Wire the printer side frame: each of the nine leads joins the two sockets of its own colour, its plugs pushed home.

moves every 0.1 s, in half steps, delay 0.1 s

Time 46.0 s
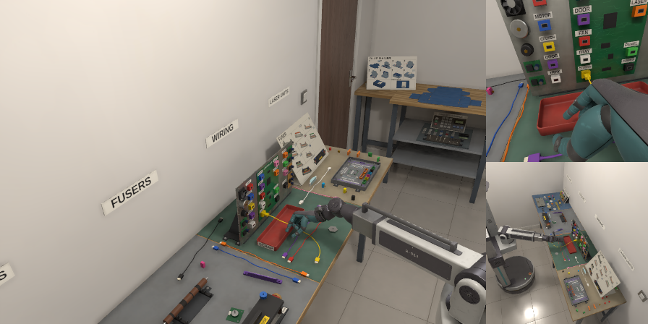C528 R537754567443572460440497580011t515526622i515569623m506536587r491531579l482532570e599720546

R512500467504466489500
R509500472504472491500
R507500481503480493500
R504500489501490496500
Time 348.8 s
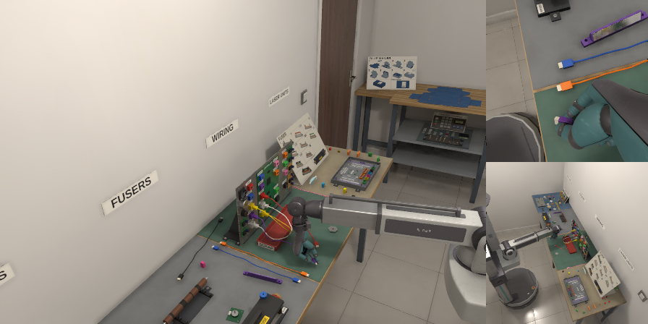C528 R557764536574565486434569471000t518544622i515564623m507533573r492529565l483531557e562713548

R501514494504488487500t498508497m500500499l500500502
R500516500501496496500r499500499
R498510502t498503498i501495499m500500502r499500502l501499504
R500504502t498492499i500499500m500500506r499501507l501499507
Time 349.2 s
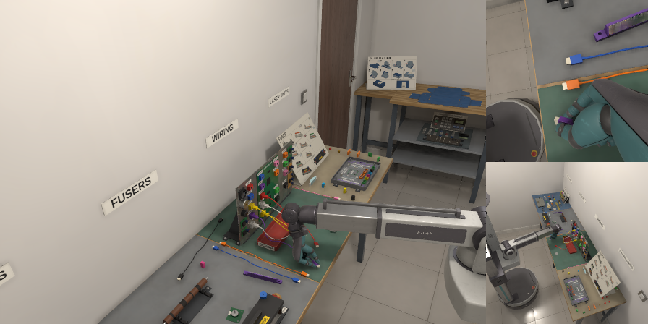C528 R558767535578562492439573469000t517543623i515564622m507533574r492529565l483531558e559716546

Rt498485499i500503500m500502511r500500508l500501511
Rt498485499i499504500r500502509
Rt499490500m500501504
Rt500496500m500501503
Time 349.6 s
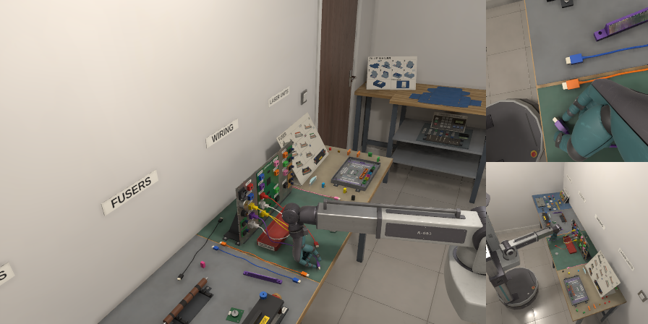C528 R558767535578562492439573469006t515529621i515566622m507535584r492530576l483532568e559716546

Rm500501503l500501502
R498500500t500499500i500501500l500500502
R493496497
R489490494
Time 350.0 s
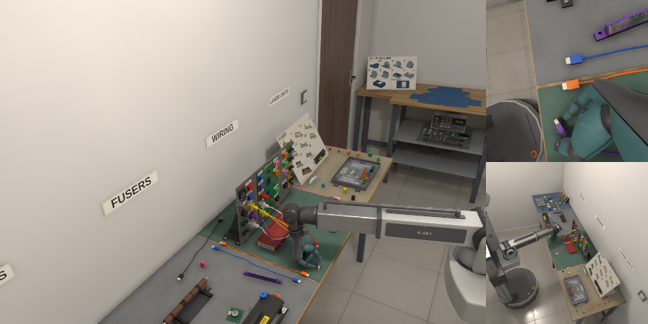C528 R557767535578562492439573469010t515527622i515568622m507536587r492531578l482532570e559716545

R489476496
R494464499496500503500
R497464509488500512500
R497474519481500520500
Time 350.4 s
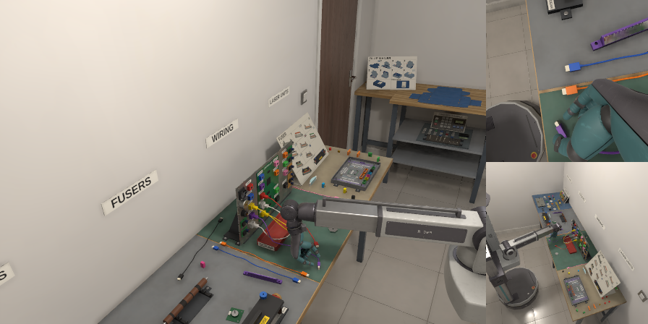C528 R555760535576565490436569467010t515527622i515568622m507536587r492531578l482532570e559710547

R498482523478502522500
R496488523476502525500
R498490525476502525500
R498492523476502525500
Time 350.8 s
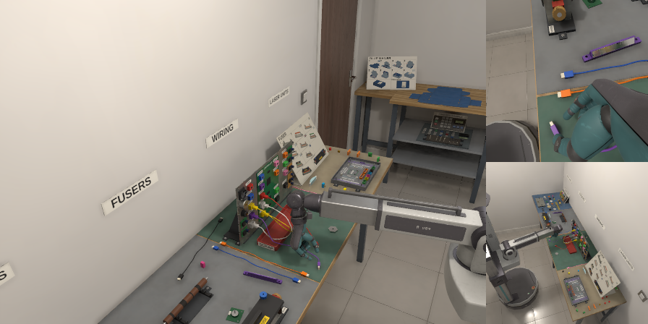C528 R554758539563574477425550457010t515526622i515568622m507536587r492531578l482532570e567709557

R498492523476502525500
R498492523476502525500
R498492523476502525500
R498492523476502525500
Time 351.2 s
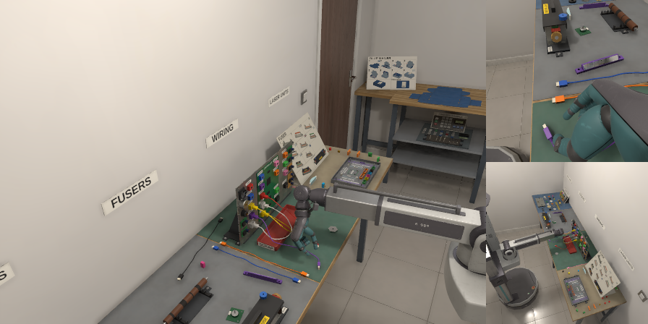C528 R553756542550579464418530452010t515526622i515568622m507536587r492531578l482532570e572710565

R498492525478504524500
R498494523478502524500
R497494519481502520500
R498496513486502513500
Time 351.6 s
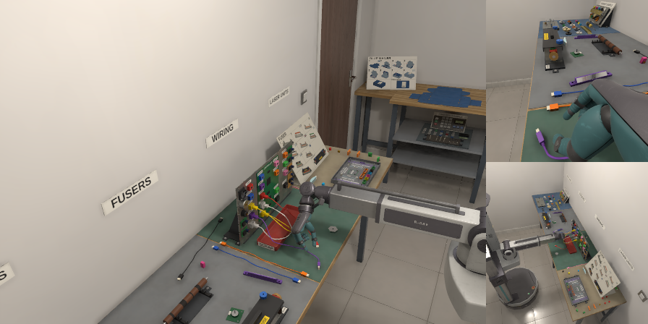C528 R552754547533579449413504450010t515526622i515568622m507536587r492531578l482532570e580715577

R499498506493500507500
R500500502498500502500
hold
hold
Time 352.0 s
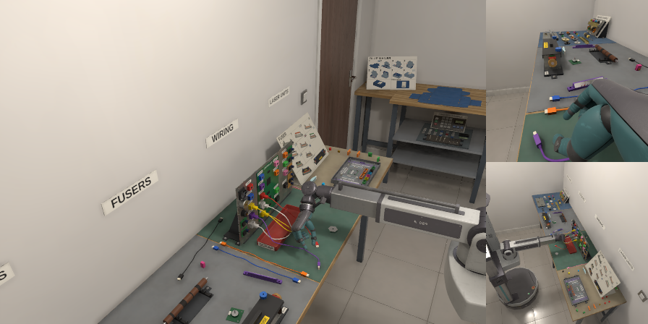C528 R552754547530579447413500450010t515526622i515568622m507536587r492531578l482532570e581716578

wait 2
R506508497500510500500
R512514490498520498500
R520518484498528498500
R521520484498532500500
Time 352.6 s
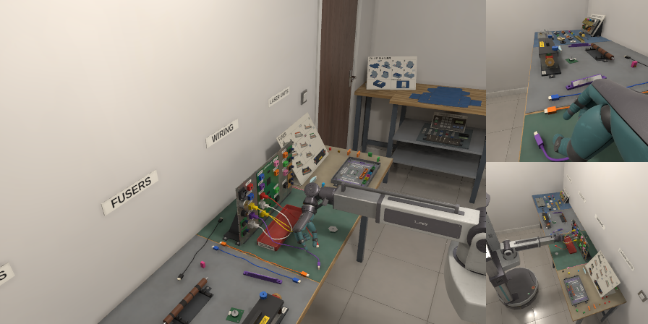C528 R554756546526578443409500459010t515526622i515568622m507536587r492531578l482532570e589718575

R521522484498534500500
R521522484498534500500
R523520484498534500500
R523522482498534500500
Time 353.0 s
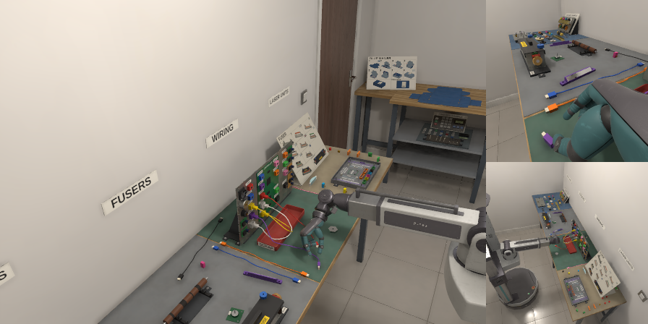C528 R558761542510577437401500483010t515526622i515568622m507536587r492531578l482532570e603723567

R520530484500530498500
R514534487500524498500
R507534493500514500500
R502530498
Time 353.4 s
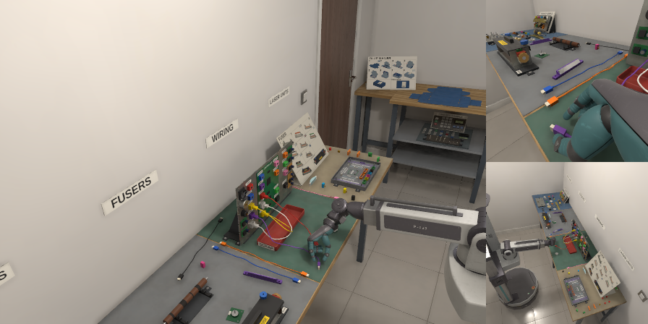C528 R562767538498577436400500504010t515526622i515568622m507536587r492531578l482532570e612728559

R498524502
R498514502
hold
Rt498504499m500500499
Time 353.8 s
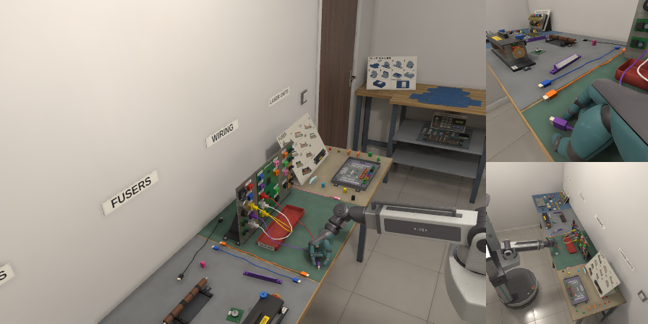C528 R562770538497577436400500505010t517527621i515568622m507536587r492531578l482532570e612730560

Rt499510498i501493499m500499496r500499496l501500498
Rt500516495i502487497m500498496l501499496
R498508498i502486497m500498496r500499496l502499496
R499508496t500509497m500498496r500499496l502499496
R499506496500498498500t500504499m500498496r500499496l501500496
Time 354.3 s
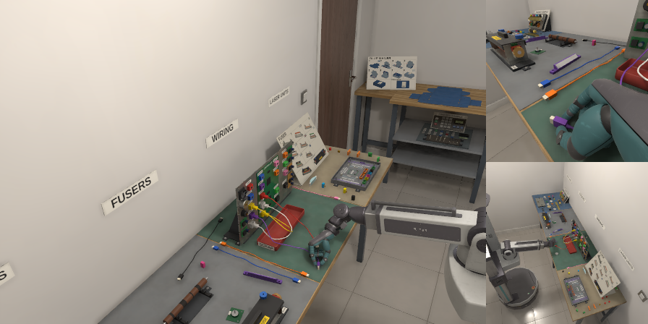C528 R561771538496577436400499505000t517540618i517562621m507534583r492530575l483531566e612730559

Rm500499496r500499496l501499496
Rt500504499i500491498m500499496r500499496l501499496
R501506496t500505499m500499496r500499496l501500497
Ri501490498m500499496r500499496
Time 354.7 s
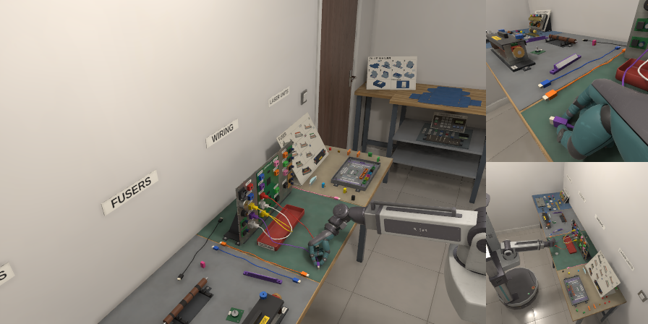C528 R561771538497577436400500505000t516540618i517561621m507533578r492529571l484530561e612730560

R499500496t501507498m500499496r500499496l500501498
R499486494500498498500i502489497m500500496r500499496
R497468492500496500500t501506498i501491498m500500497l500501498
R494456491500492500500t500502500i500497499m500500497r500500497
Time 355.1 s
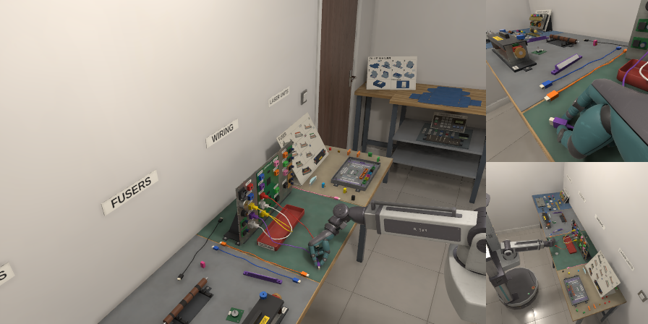C528 R561770537497577436400500504000t516539619i516560622m507532573r492528567l484531558e612729559

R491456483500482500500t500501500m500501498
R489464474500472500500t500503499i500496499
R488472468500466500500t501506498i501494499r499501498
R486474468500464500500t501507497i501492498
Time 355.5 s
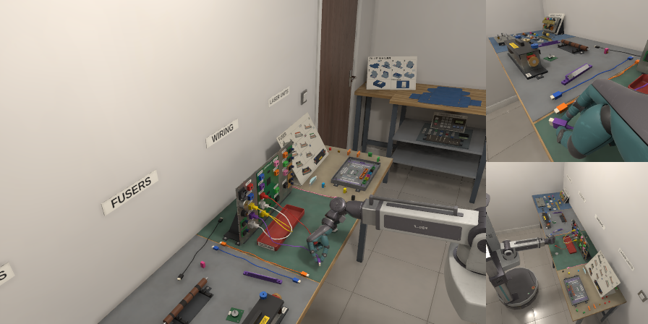C528 R560760532507577437401500488000t516538620i516560622m507533570r492528565l483531556e604721558

R486476468500464500500t501509497i501491498
R486476466500464500500t501510496i502489497
R488478468498466500500
R488478468498466500500t501512497i502487496m500500499
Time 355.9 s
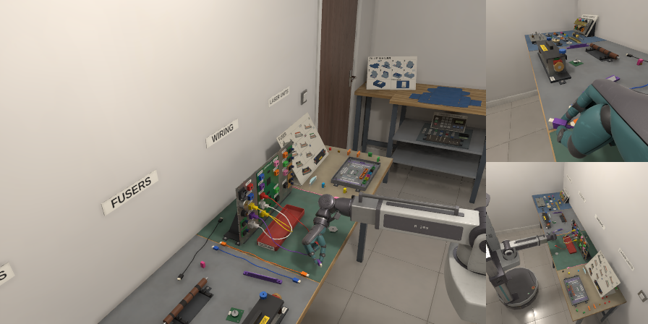C528 R558755526522578441406500465000t516539620i516559622m507533570r492529564l483531556e595718557

R488476466500464500500t501513496i502486496
R488476466500464500500t501509498i501491498
R489480472500470498500t501507498i501493498
R492484477500476498500t501506498i501495499m500500501l500500502
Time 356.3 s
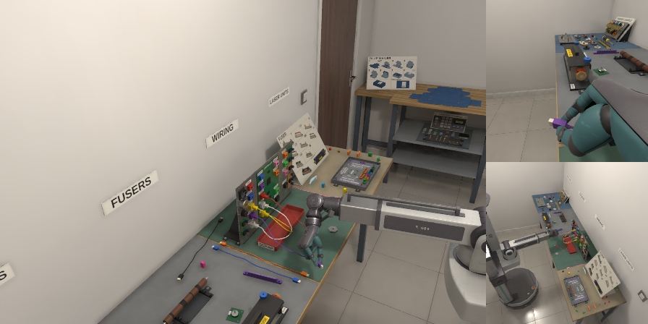C528 R556750518536578449419500441000t515539621i516559622m507533570r492529564l483531556e582713554

R494490487500484500500t501507498r500501499
R497496494m500500502
Rl501500502
hold
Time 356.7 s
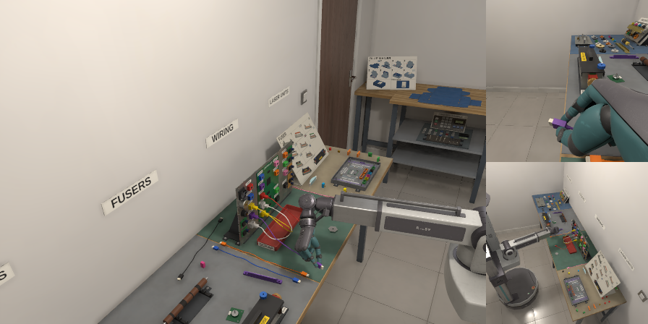C528 R555748515543578455427500432000t515538621i517559622m507533571r492529565l483531557e576711551

hold
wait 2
R500498502
hold
R500500502
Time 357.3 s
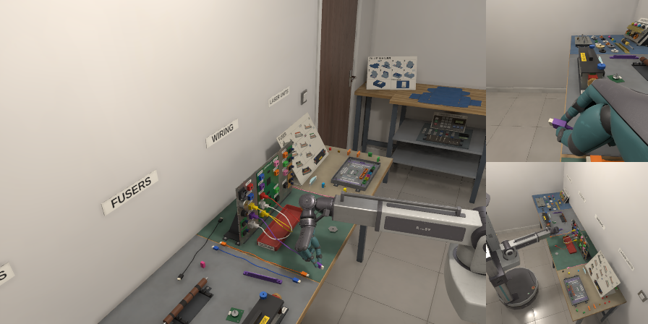C528 R555748515543578454427500432000t515538621i517559622m507533572r492529565l483531557e576711551

Rt502508497i500496499m500500501r500500499
hold
Rt502507497r499500500l501500502
Rt501505498i500497499m500500502r499500501l501500503
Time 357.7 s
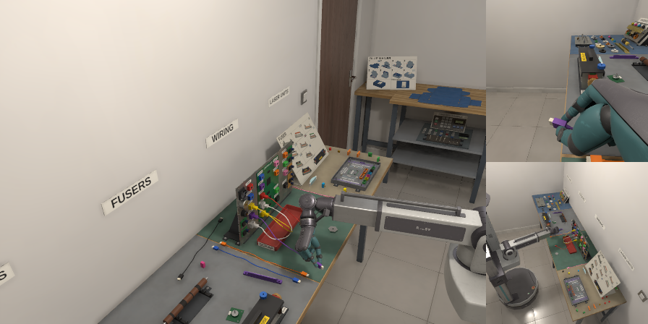C528 R555748515543578454427500432000t516539621i516560622m507533573r492529565l483531558e576711551

Rt500503499i500498500m500500503r499500502l500500504
R504500497m500501504r500500502l500500504
R507500493r500500502
R508500490i500497499m500501502l501500503
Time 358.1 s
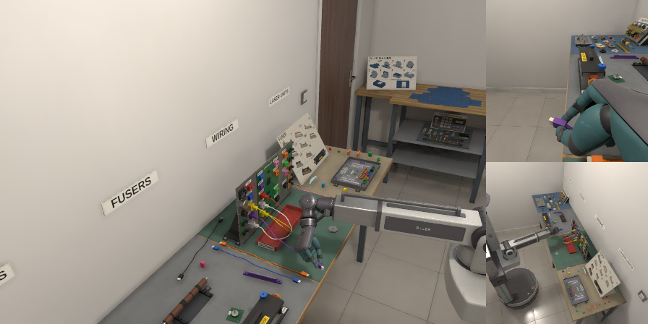C528 R556748514543578454427500432000t516538621i516560622m507533576r492529569l483531561e576711551

R507500493
R507500493
R507500493
R505500495
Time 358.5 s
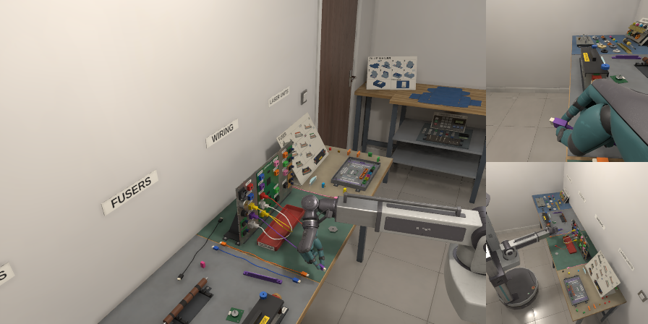C528 R558748512543578454427500432000t515539621i516561622m507534577r492529570l483531562e578711549

Rm500500501
Rl500500502
Rm500500501r500501500
Rm500500501
hold
R500502502t501504499i501496500
R499506508507502493500t501505499
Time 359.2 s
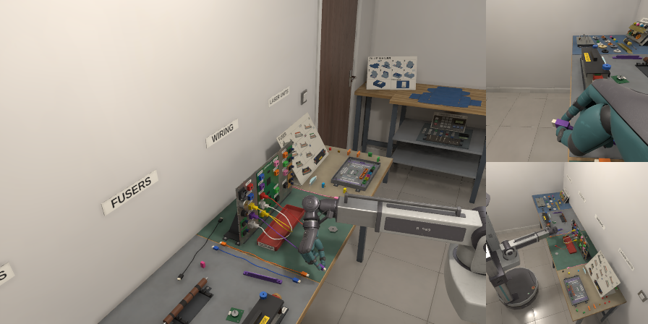C528 R558748512543578454427500432000t515539621i516561622m507534579r492530571l482531564e579711548

R499512516516502487500i501495499m500500499r500499498l501500500
R498516521523504482500t501506498l501500499
R498518525527504479500t500505498m500500498
R499518527529504479500t501506498i501494499m500499498r499500497
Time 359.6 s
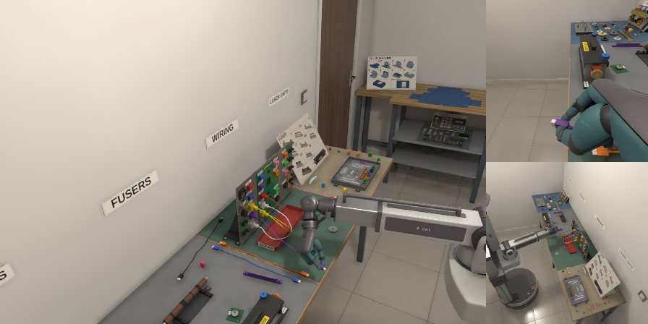C528 R558751515550578463426517435000t516539621i516560622m507534578r492529570l483531563e575710547

R497518527529504479500t501507497i501493498m500499497l501500498
R496518525529504479500t501509497i501491498m500499496r500500496l501500497
R498518525529504479500t501510496i501491498m500499496r500500496l501500497
R499518527529504479500t501511495i501489497m500500496r500500496l501500497
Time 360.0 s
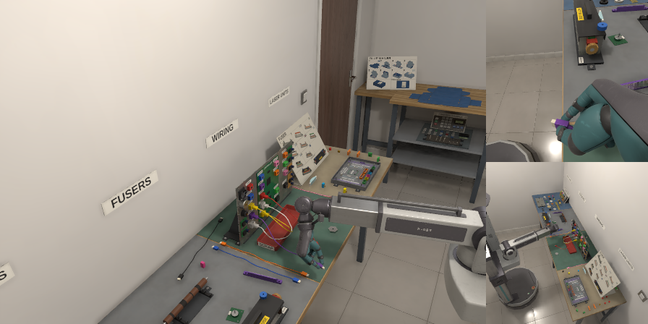C528 R558755521562575477429542444000t516540621i516560622m507533574r492529567l483530560e569708544

R499520527529504479500t502511495m500500497r500500496
R496520525529504479500
R496520525527504481500
R499522527523504484500
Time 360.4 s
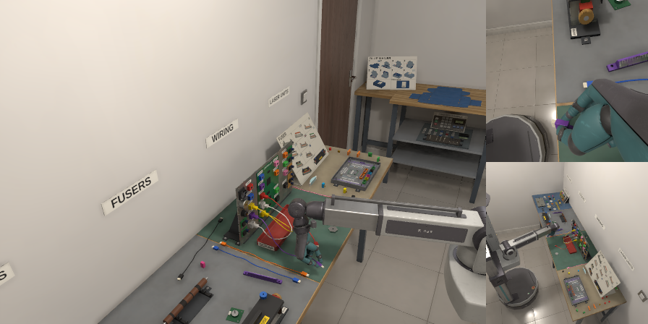C528 R558759527573567490436564457000t516540621i516560622m507533571r492529564l483530557e562710541

R501526526518502487500t501510497i502488497m500500499
R500526522511500492500t500506498i501492498
R499522516t500505498i501493498
R499518514t501506499i501495499m500500502r499500500l501501502
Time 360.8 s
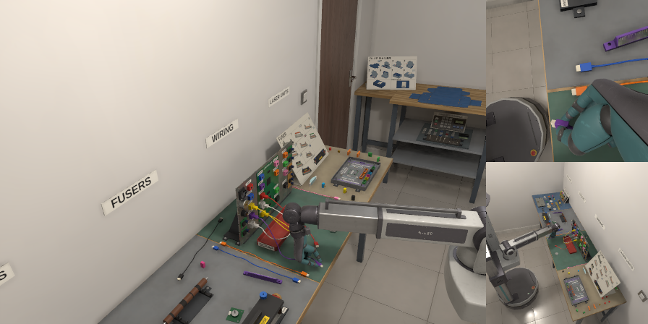C528 R559764532579562496441573466000t515539622i516559622m507533570r492529564l483530557e559714542

R498514513500500500500m500500504r499500501l501500502
R499508508t500502499i500498500m500501506r499500503
Rt500495500i499504501m500502510r500500503l500501508
Rt500490499i499508501m499502511r499502507l500502511
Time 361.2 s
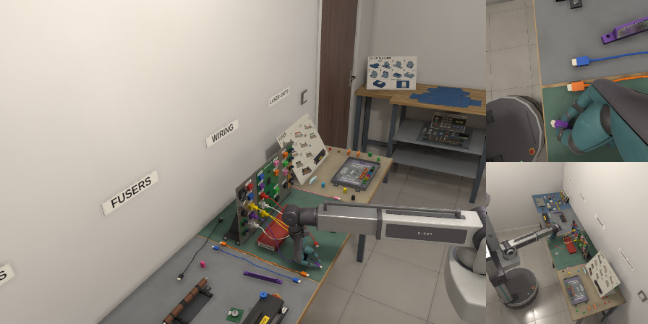C528 R558767534579562496441573466000t515537622i516559622m507533575r492529566l483530559e559716543

Rt500490500i499508501m499503510r500501506
hold
Rt500497500r500501503l500501504
Rr499501503l500501502
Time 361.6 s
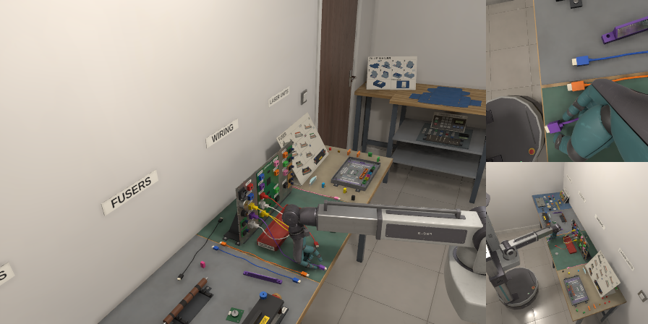C528 R558767534579562496441573466009t515528622i515568623m506536586r492531574l482532568e559716543

R498500500l501501502
R493496495t500499500i500501500r500500502
R488490492l501500501
R491476496498500500500
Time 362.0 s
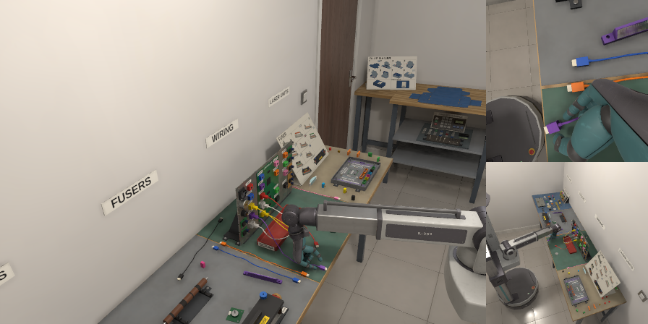C528 R557766533579562496441573466010t515527622i515568623m506536586r491532578l482533570e558715542

R496464501496500503500
R496466511490502512500
R495474519481504520500
R496482523476504523500
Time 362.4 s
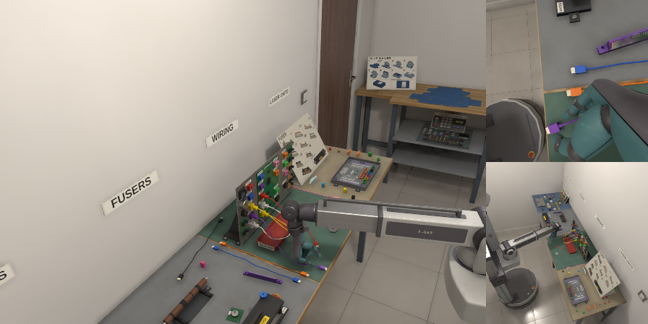C528 R556760534575566492436568463011t515527622i515569623m506536587r492531578l482532571e561709547

R496488525476504525500
R496490525476504525500
R496490523476504525500
R498492525476504523500
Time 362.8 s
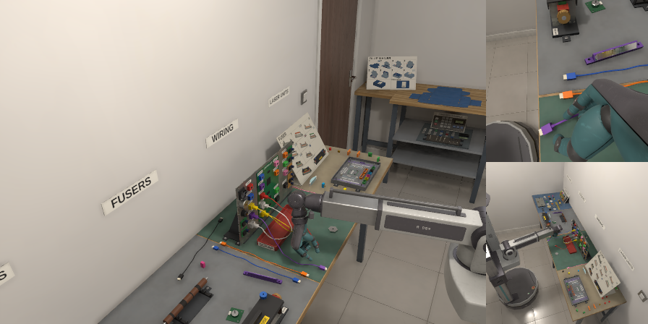C528 R555757538561576477425547454011t515527622i515569623m506536587r492531578l482532571e569709558

R498492525476504523500
R496492523476504525500
R496492523476504525500
R498492525476504525500
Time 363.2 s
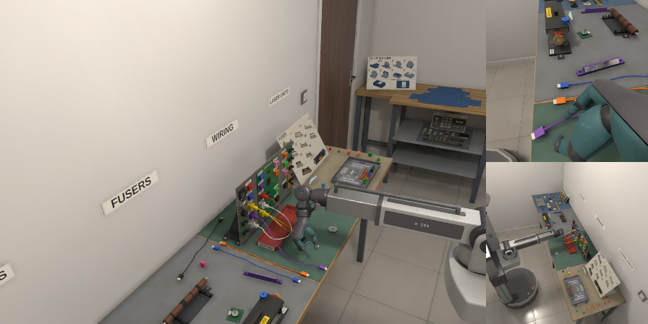C528 R554756542548580464418527450011t515527622i515569623m506536587r492531578l482532571e574711566

R498494523476504523500
R497496519481504518500
R497496515486502513500
R499498508493500507500
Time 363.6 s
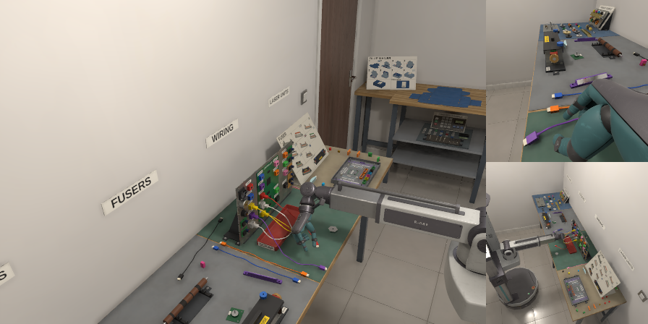C528 R552754546532579448413503450011t515527622i515569623m506536587r492531578l482532571e581716577

hold
hold
hold
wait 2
R498500498
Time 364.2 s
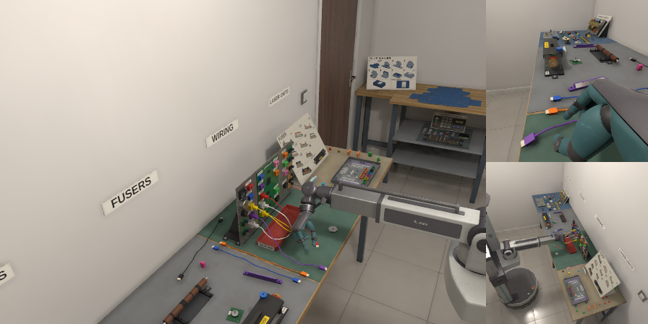C528 R552754547531579447413500450011t515527622i515569623m506536587r492531578l482532571e581716577

R497500496 B500498500
R497500494 B500497500
R499500496 B500496500
R497500492 B500495500
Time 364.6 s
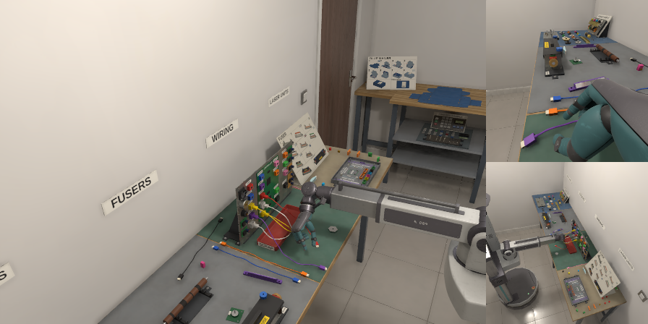C528 R552754546531579447413500450011t515527622i515569623m506536587r492531578l482532571e581716577

R496500491 B500494500
R496500489 B500493500
R494500487 B500492500
R493500485 B501491500
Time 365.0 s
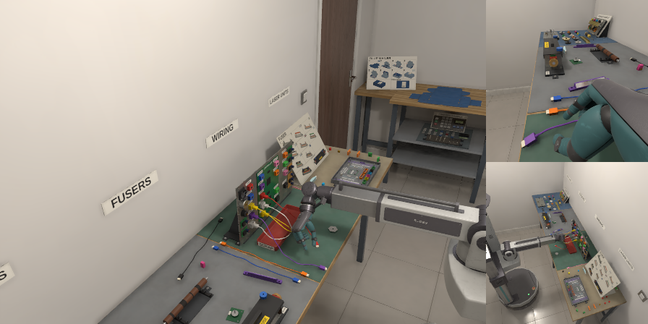C528 R552754546531579447413500450011t515527622i515569623m506536587r492531578l482532571e582716578

R493500483 B501490500
R493500481 B500490500
R492500479 B500489500
R492500477 B500488500
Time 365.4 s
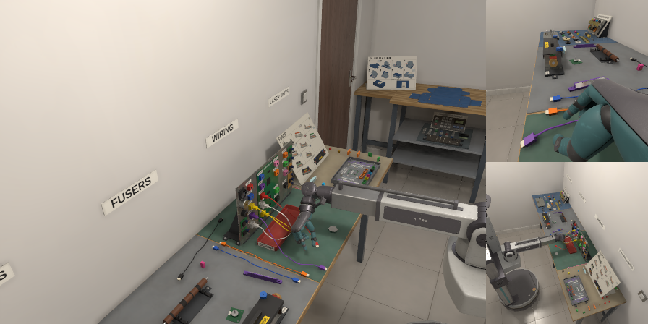C528 R552754546531579447413500450011t515527622i515569623m506536587r492531578l482532571e582716578

R492500477 B501487500
R491500475 B501486500
R489500475 B501485500
R491500473 B500485500
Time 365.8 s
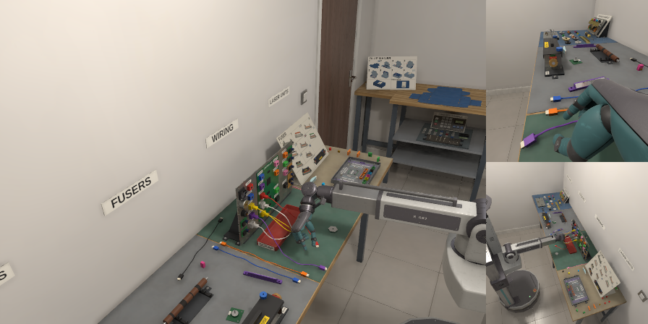C528 R552754546531579447413500450011t515527622i515569623m506536587r492531578l482532571e582716579

R491500471 B500484500
R489500472 B500484500
R489500472 B501484500
R488500470 B501484499
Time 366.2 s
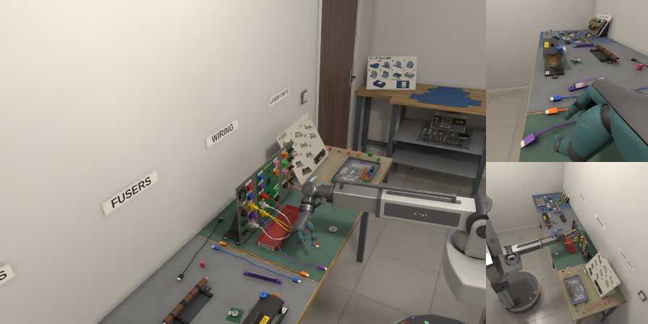C528 R552754546531579447413500450011t515527622i515569623m506536587r492531578l482532571e583716580

R488500470 B501483499
R488500470 B500483500
R490500469 B500483500
R490500469 B501483500
